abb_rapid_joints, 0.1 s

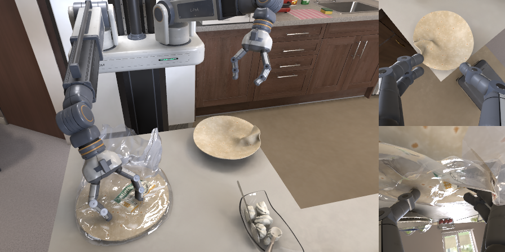R joints 1 83 224 24 -55 -127, 806 -101 935, 48 33 -81, -47 88 7, 70, tips 0 -43 145, 12 44 147, -12 43 147. L joints 32 103 47 31 -93 21, 533 321 1115, 39 -35 -85, -67 -74 0, 56, tips 0 37 146, 12 -36 147, -12 -37 147. Torso joints 703. Camera 1248 -25 1496, -78 17 -60, 21 98 0
T_ROB_R: MoveAbsJ [1.0,82.8,224.2,24.0,-55.0,-127.0], vmax, fine, tool0;
T_ROB_R: g_MoveTo 70.0;
T_ROB_R: Set_thumb [0.0,-43.4,145.3];
T_ROB_R: Set_index [11.5,44.4,146.7];
T_ROB_R: Set_middle [-11.5,43.0,146.6];
T_ROB_L: MoveAbsJ [31.5,103.3,46.9,30.5,-92.8,21.0], vmax, fine, tool0;
T_ROB_L: g_MoveTo 56.2;
T_ROB_L: Set_thumb [0.0,36.9,145.5];
T_ROB_L: Set_index [11.5,-36.0,146.7];
T_ROB_L: Set_middle [-11.5,-36.9,147.1];
Set_torso [702.9];

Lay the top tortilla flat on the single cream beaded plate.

T_ROB_R: MoveAbsJ [1.2,82.7,238.1,24.0,-55.0,-127.2], vmax, fine, tool0;
T_ROB_R: g_MoveTo 69.8;
T_ROB_R: Set_thumb [0.0,-44.1,145.5];
T_ROB_R: Set_index [11.5,42.2,146.9];
T_ROB_R: Set_middle [-11.5,42.6,147.1];
T_ROB_L: MoveAbsJ [31.5,103.3,47.5,30.5,-92.8,21.1], vmax, fine, tool0;
T_ROB_L: g_MoveTo 56.1;
T_ROB_L: Set_thumb [0.0,36.8,145.6];
T_ROB_L: Set_index [11.5,-36.0,146.8];
T_ROB_L: Set_middle [-11.5,-37.3,147.0];
